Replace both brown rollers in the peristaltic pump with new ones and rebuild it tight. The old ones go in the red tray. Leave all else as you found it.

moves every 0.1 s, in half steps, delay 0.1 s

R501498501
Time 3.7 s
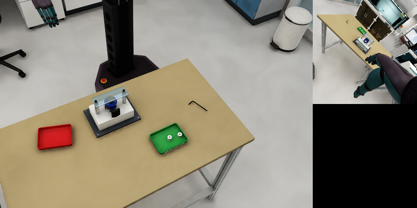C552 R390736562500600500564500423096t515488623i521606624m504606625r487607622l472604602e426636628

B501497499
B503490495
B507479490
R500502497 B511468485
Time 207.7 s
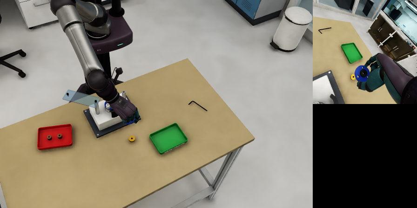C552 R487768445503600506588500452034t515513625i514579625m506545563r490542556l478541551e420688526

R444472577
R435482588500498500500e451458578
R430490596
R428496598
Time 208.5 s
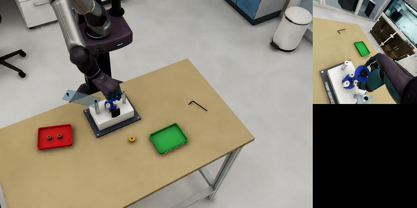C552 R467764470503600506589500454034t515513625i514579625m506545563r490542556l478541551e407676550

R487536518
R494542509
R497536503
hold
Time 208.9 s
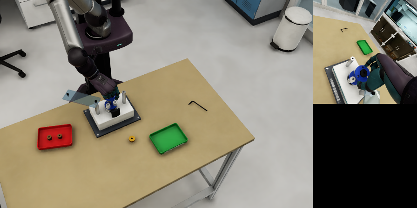C552 R466771472503600506589500454034t515513625i514579625m506545563r490542556l478541551e405678549

hold
hold
hold
Rt500519497i503480496r500501500
hold
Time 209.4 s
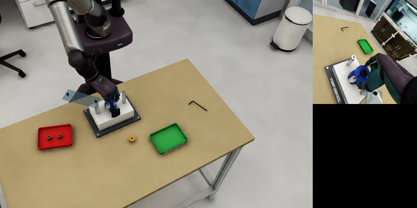C552 R466772472503600506589500454035t515513624i515579625m506545563r490543556l478541551e405678548

R500500503500498500500
R500502503500494500500
R499504501500492500500
R499504501
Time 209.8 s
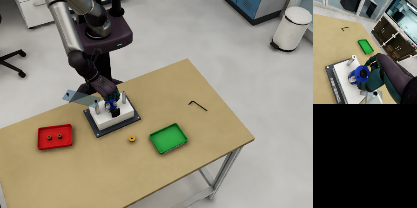C552 R466772472503600507590500456035t514512624i515579625m506545563r490543556l478541551e404679547

hold
R500502503
R500502503
R500504503
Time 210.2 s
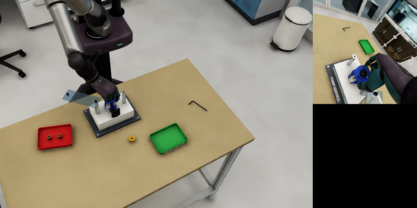C552 R466773472503600507590500457035t514512624i515579625m506545563r490543556l478541551e404679547

hold
R500502503
R500504503
R500508503
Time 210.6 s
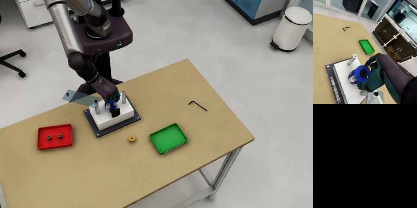C552 R466774472503600507590500457035t514512624i515579625m506545563r490543556l478541551e403680546

R499512501
R499514501t502520497i501481497
R500512503
R500508503
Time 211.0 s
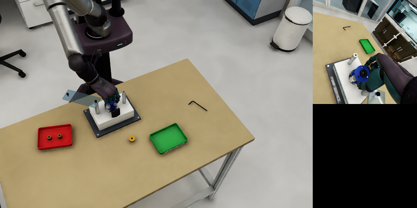C552 R466776472503600507591500457035t515512624i515579625m506545563r490543556l478541551e403681545

R500504503
R499502501
R499502501
R499502501
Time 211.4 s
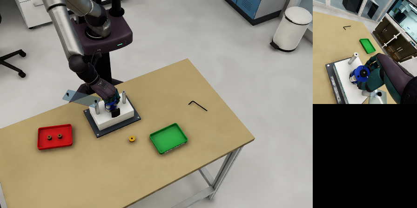C552 R466777472503600507591500457035t515513624i514579625m506545563r490543556l478541551e403681545

R500504503
R500504503
R500506503
R500504503
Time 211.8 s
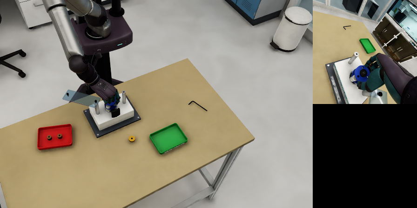C552 R466778472503600507590500457035t516513624i514579625m506545563r490543556l478541551e403681544

R500504503
R500504503
hold
R499502501
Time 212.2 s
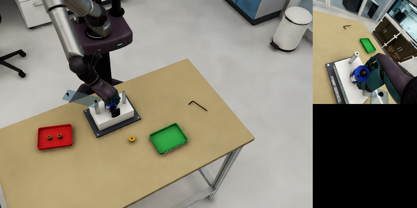C552 R466779472503600507590500457035t516513624i514579625m506545563r490543556l478541551e402682544

R499502501
R499502501
R500504503
hold
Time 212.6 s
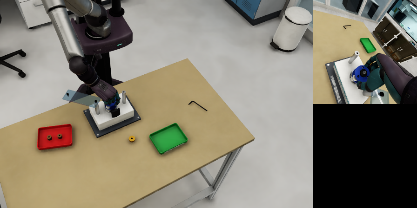C552 R466779472503600507591500457035t516513624i514579625m506545563r490543556l478541551e402682544

R500504503
Rt500520497i503480497
R500502503
hold
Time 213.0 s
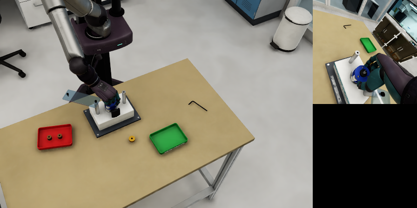C552 R466780472503600507590500457035t515513624i515579625m506545563r490543556l478541551e402682543

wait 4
R500500503
hold
hold
Rt501510499i501490499
R500500503t501500500i500499500
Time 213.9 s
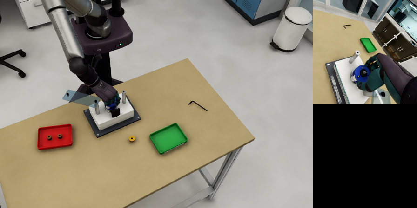C552 R466780472503600507590500457035t515513624i516579625m506545563r490543556l478541551e402682543

Rt500498500i500502500
Rt500496500i500504500
R500500503t500495500i500506500m500499503r500499502l500499501
Ri500505500m500499507r500500504l501497503
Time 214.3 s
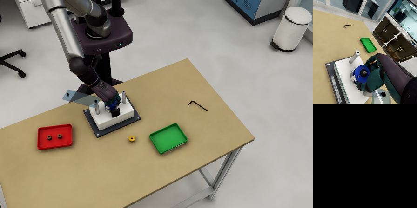C552 R466780472503600507590500457041t515508624i516584625m506544563r490543557l478541551e402682543

Rt500498500m500498507r500499504l501498505
Rm500500506
Rm500500505r500497504l500500502
Rt500501500r500499504l500500502
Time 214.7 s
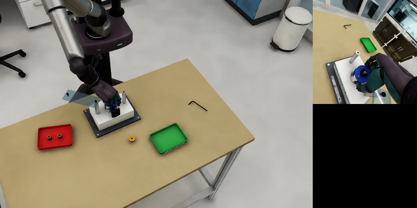C552 R466780472503600507591500457044t515506624i516587625m506543572r490541562l479539556e402682543

Ri499500500r500499504
Rl500500502
hold
Rr500500501l501500502
R500496503
R500482503
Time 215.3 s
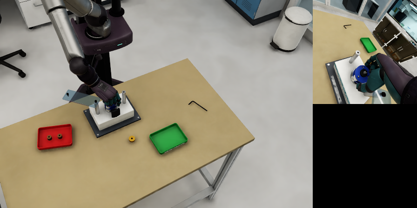C552 R466780472503600507590500457044t515507624i515587625m506543574r490540566l479539559e402682543

R500464503
R500444503
R500434503
R500436503
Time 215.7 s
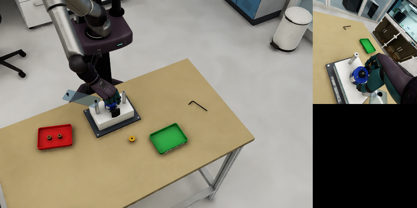C552 R466775472503600507590500457044t515507624i515587625m506543574r490540566l479539560e404679547

R499446501
R500464503
hold
hold
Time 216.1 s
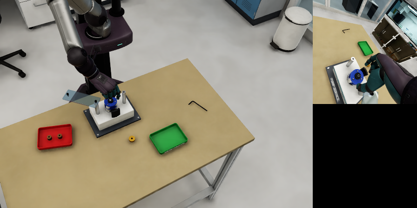C552 R466767472503600506590500457044t515507624i515587625m506543574r490540566l479539560e405677550

hold
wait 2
Rt500498500i501503500m500500504
Rt500492501i504509501m499505523
Rt500486500i506514500m499524542
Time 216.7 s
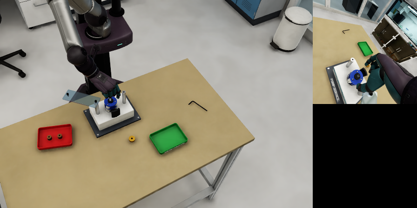C552 R466766472503600507590500457049t515504625i516592626m506543583r490540566l479539560e405677550

Rt500485499i507514499m500555543
Rt500490498i505509498m501555525
Rm501536506
Rm501514499
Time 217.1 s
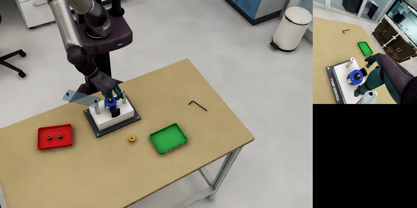C552 R466766472503600507590500457096t515489623i523605624m506602626r490540566l479539560e405677550

hold
hold
R500498500t500502501i500498501m500498501
R508494489t500516501i500488501m500487500
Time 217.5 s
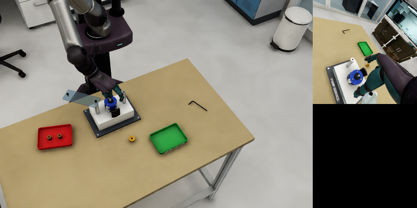C552 R466766472503600507590500457096t514489623i523604625m506604625r490540566l479539560e405677550

R520488474t500513501
R539488452499502501500t501511501i500489500m500489500
R556492429497502503500t501505500i500490499m500488500
R573498409494502503500i500489500m500488500
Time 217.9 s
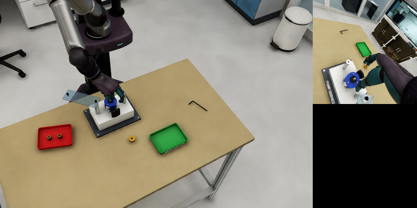C552 R471765466503600506590500457070t515504626i523589625m506589625r490540566l479539560e408678544

R582502398494502503500t500502498i500488500m500488500
R579510401494502503500t500509499i500495500m500495500
R572520411494504503500t500512500i500495500m500496500
R561536425493504501500t500501500i500498500
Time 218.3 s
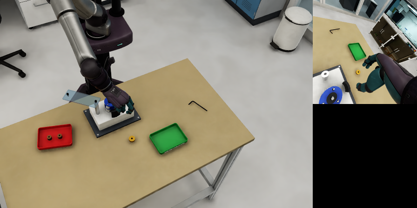C552 R483766449501600504590501456051t515512624i523578625m506578625r490540566l479539560e417685530

R549550439t500505500i500494500m500494499r500500498l500501499
R537568455493502501500t500501500i500499500m500499500r500500499l500501500
R524582467t500510499i500497499m500497499r500500499l500500499
R514596483t500503500i500502500m500502501r500500501l500500501
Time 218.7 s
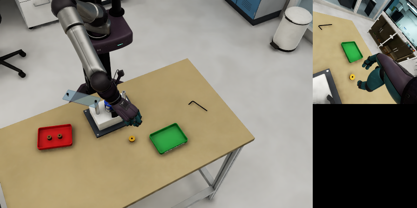C552 R490776440500600501589500455043t515516624i523574625m506575625r490540565l479539559e422692520

R507606493
R503598500
R501580501
R499548501
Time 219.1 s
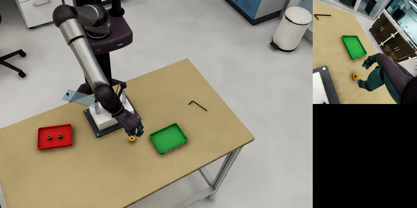C552 R491792439500600501589500455044t515518624i523576625m506576626r490540566l479539560e423700515

R499524501
hold
hold
hold
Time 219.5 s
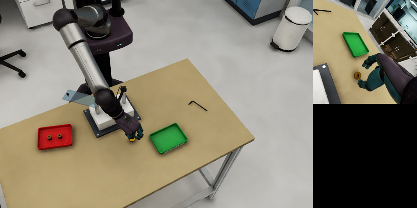C552 R491795439500600500589500455044t515518624i523576625m506576626r490540566l479539560e422701514

hold
R501514501
R500532500
R500548500
R499552499
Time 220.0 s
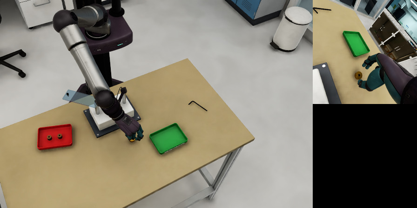C552 R491800439500600501589500455044t515518624i523576625m506576626r490540566l479539560e422704512

R499546501
R499536501
hold
R500510503
